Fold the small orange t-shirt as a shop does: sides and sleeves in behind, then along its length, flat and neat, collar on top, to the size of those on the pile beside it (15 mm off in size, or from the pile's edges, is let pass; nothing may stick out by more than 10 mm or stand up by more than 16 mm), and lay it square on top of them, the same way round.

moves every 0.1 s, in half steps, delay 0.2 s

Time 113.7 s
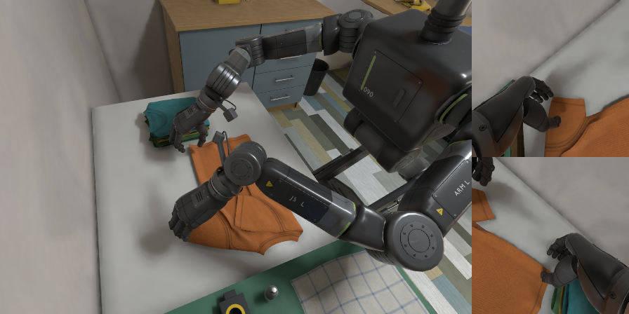C550 R475639373501600501407501462039t515520624i521574625m504574625r488575622l472577609e520604457 L484639314500600500593500538046t515484624i521423625m504423625r487422622l472420609e579601291

R500524502e500504502 L502526502
R498522502500500498500 L502522500
R501520504500500498500 L502520500
R500514502 L502514500
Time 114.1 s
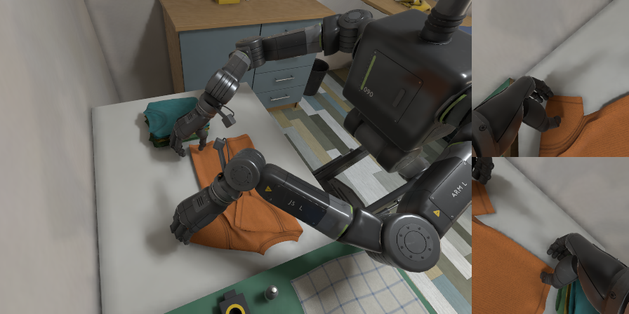C550 R475644373503600501407503462041t515519624i521575625m504574625r488575622l472577609e520605458 L484644314499600500593501538046t515484624i521423625m504423625r487422622l472420609e580604291

R502510502 L502512502
R502508500502500500500 L502506502
hold
hold
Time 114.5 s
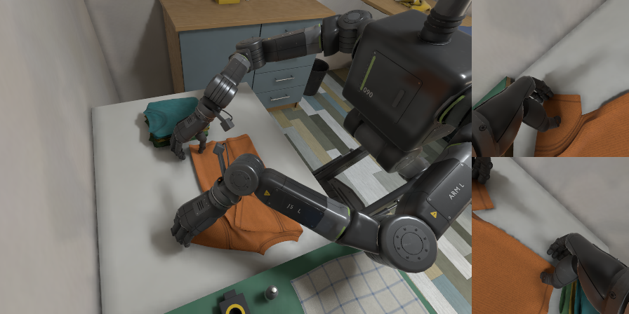C550 R475647374503600501407504462041t515519624i521575625m504574625r488575622l472577609e521607458 L484647314499600500593501538046t515483624i521423625m504423625r487422622l472420609e581606292

R502504502500500498500
Rt500502500i500499500m500499500r500496500l500496500 Lt501497500i500501500r500505500l500505500
Rt501508499i500497500m500498500r500494500l500494500 Lt501490499i500505500m500502500r500506500l500506500
Rt501514497i500493499m500496499 Lt501484497i500508499m500504499
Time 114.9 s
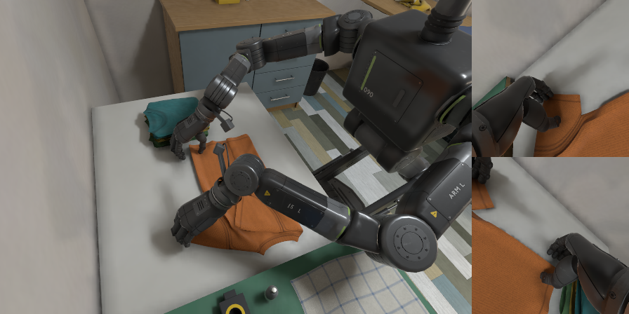C550 R475647374503600501407504462041t515519624i521575625m504574625r488575622l472577609e521607458 L484647314499600500593501538045t515483624i521423625m504423625r487422622l472420609e581606292

Rt501516497i500491499m500495499r500497500l500497500 L502502500t501484497i500509499m500505499r500504499l500503500
Rt500508498i500493499r500497500l500497500 Lt501488498i500508499m500506500r500504499l500504500
Rt499490502i500502501m500501501r500503500l500503500 Lt500497500i500504500r500505500l500505500
Rt499489503i500503501m500501501r500502500l500502500 Lt500502501m500503500r500505500l500505500
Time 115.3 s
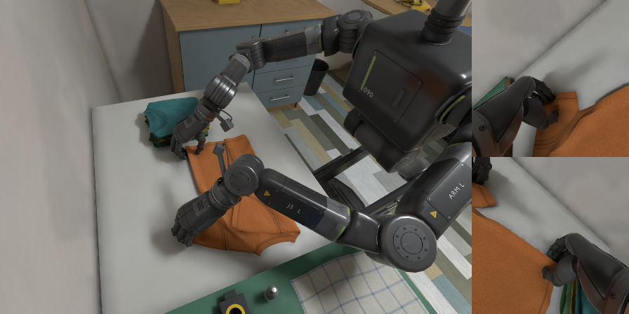C550 R475648374504600501407504462024t516531622i521569624m504570624r488570622l472571609e521607458 L484648314499600500593501538026t516469622i521430624m504426624r487428622l472426609e581606292

Lm500502500r500505500l500505500
Rt500499501i500501501m500499501r500498500l500498500 Lt499503501
Rt500504499i500499500m500499500r500494500l500494500 Lt499504501i500499500r500500501l500501500
Rt501509498i500496499m500498499r500494500 Lt499507502i500498501r500496500l501496500
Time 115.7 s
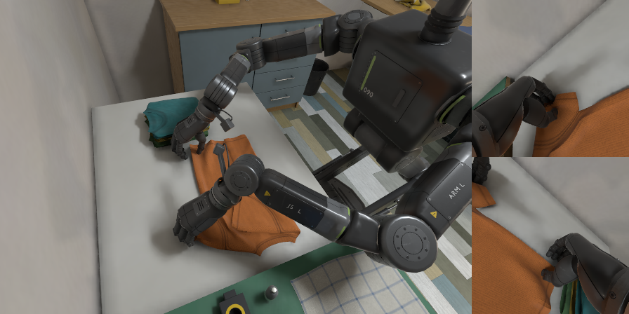C550 R475648374504600501408504462030t515524624i521568625m504570625r488571622l472573609e521607458 L484648314499600500593501538020t516467622i521434624m504431624r487434621l472432609e581606292

Rt501515497i500494499m500496499r500495500l501495500 Lm500500501
R502502502t501514496i500493498m500496499 Lt500506501
Rt501510497i500494499m500496499r500498500 Lt500505501i500498501l500499500
Rt499490503i500503502m500500501r500502500l500502500 Lt500501500i500501500m499502500r500502500l500502500
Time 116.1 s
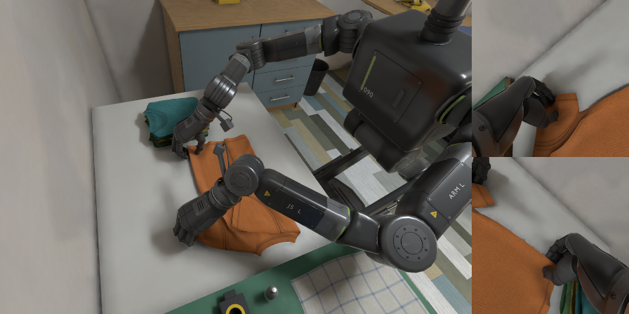C550 R475648374504600501408504462019t516533623i521565624m504567624r488565622l472567609e521607458 L484647314499600500593501538025t515472624i521433625m504432625r487432622l473430609e581606292

Rt499492503i500504502r500499500l500499500 Lt501494499i500502500m500501500r500506500l500506500
Rt500501500i500501500m500500501r500498500l500497500 Lt501487497i500505499m500503499
Rt500494502i500504501m500501501r500502500l500502500 Lt502482495i500508498m500504498
Rt499495502i500502501m500499501r500501500l500502500 Lt501486496m500504499r500502500l500502500
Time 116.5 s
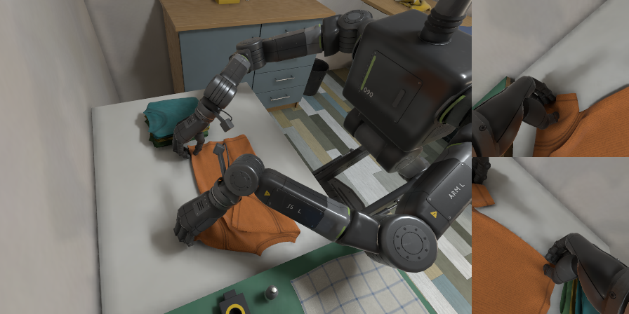C550 R475648374504600501408504462015t515534623i521561624m504565625r488564622l473566609e521607458 L484647314499600500593501538025t515473624i521434625m504433625r487434621l473432609e581606292

Rt500498501i500501501m500500501r500497500l500498500 Li500504499
Rt500499501m500498501r500498500l500498500 Li500503499m500502500r500502500l500502500
Rt500502500m500499500r500495500l500495500 Lt500497500m500502500r500502500l500502500
Rt500507498i500497499m500498499 Li500503500m500502500r500502500l500502500
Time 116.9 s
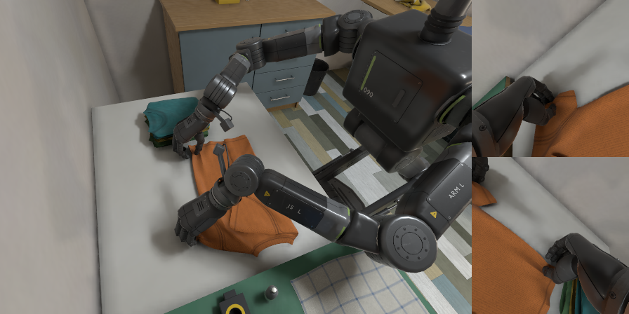C550 R475648374504600501408504462017t515532624i521563625m504564625r488564622l473566609e521607458 L484648314499600500593501538003t516457620i521440623m504437624r487438621l473436609e581606292

Rt500499500i500499500m500499500r500501500l500501500 Lt500496499i500504500m500502500r500502500l500502500
Lm500502500r500502500l500502500
Rt500494501r500503500 Lt500499500i500503499r500502500l500502500
Ri501501501 Lt499502501i500501500r500502500l500502500
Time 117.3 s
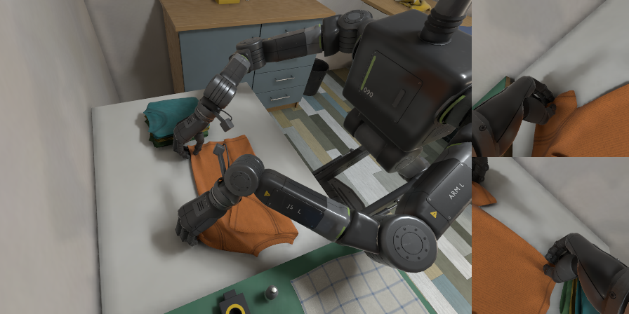C550 R475648374504600501408504462011t515536623i521561625m504562625r488560622l472562609e521607458 L484648314499600500593501538002t516457621i521441624m504439624r487440621l473438609e581606292

Rt500496501 Lt499503502m500500501
Rt500496501i501502501 Lt499504502i500499501m500499501
Lt500504502r500501500l500501500
Lm500500501r500502500l500502500
Rt499499501
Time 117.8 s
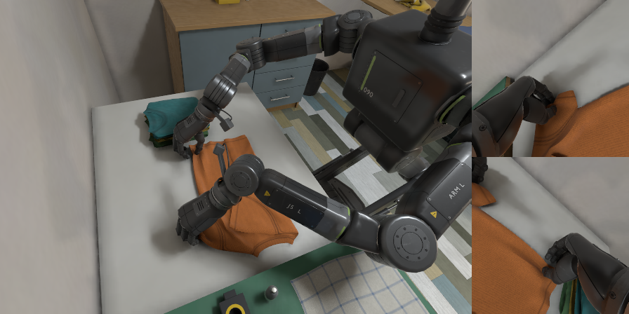C550 R475647374504600501407504462017t515530624i521561625m504562625r488563622l472564609e521607458 L484648314499600500593501538005t515461623i521442624m504440625r487443621l472441609e581606292

Rt500501500i500500501m500498500r500498500l500498500
Rt500504499i499498499r500494500l500494500 Lt500495498i500503499m500502499r500501500l500501500
R504504501t501510497i499495498m500497499r500493500l500493500 Lt501489496i500506499m500503499
R507504503t501514496i499492498m500496499r500494500 Lt501486495i500507498m500504499
R509502504t501513496i500493498m500497498 Lm500503499
Rt501510497m500497499 Li499506498r500501500l500501500
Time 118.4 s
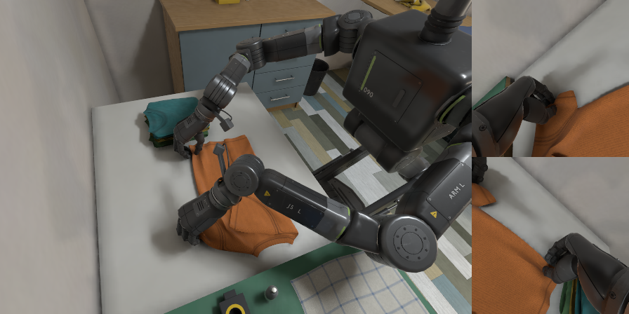C550 R475648374504600501408504462011t515534624i521559625m504560625r488558622l472559610e521607458 L484648314499600500593501538001t516459623i521444624m504442624r487445622l472443609e581606292

R507500503t501509497i500495498l500499500 Lt501489496i499507498m500503499
R507500503 Lr500501500
Ri500493498m500498499r500499500l500498500 Lt501488496r500501500
R504500501m500497499 Ll500501500
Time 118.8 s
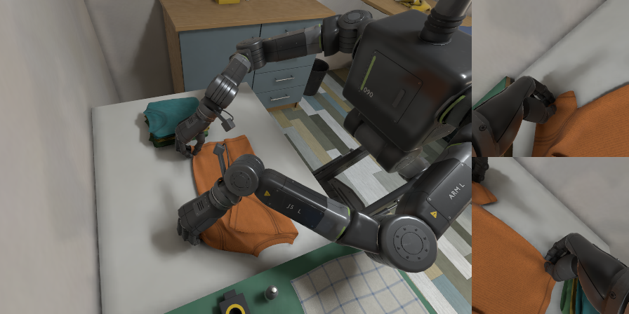C550 R476648374504600501407504462000t516542622i521556624m504557624r488554622l472557609e521607458 L484648314499600500593501538000t515458623i521443625m504444624r487446622l472444609e581606292

Rt500509497r500499500 Li500508497m500503499r500501500
R504498499i499493498r500499500 L502500500
R504496499r500499500l500499500 L502496500t501487495r500501500
R504492501500500502500t500510496i499492497r500499500 L504488501498500502500l500501500
R504486501499500504500m500497499r500499500 L505480503
